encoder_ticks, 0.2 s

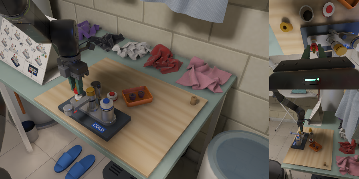R joints -44 48 85 0 47 41, 477 316 104, 0 -1 -100, 6 -100 1, 26. Torso joints 484. Base. Camera 119 -284 619, 59 52 -61, 66 -75 1
1544,2596,3010,2043,2585,2515,26,484,0,0,2048

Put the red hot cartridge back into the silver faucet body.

1545,2605,3012,2043,2575,2514,18,484,0,0,2048
